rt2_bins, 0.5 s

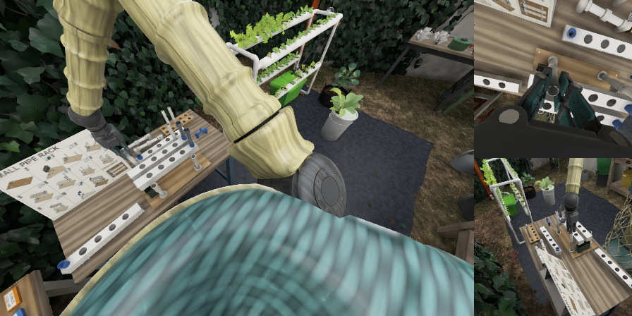R 778 -83 248, 1 0 -100, -13 -99 0, 15. Base. Camera 92 -57 853, 34 -44 -83, -80 -60 0

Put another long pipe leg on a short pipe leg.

0 128 128 128 128 127 128 190 128 128 128
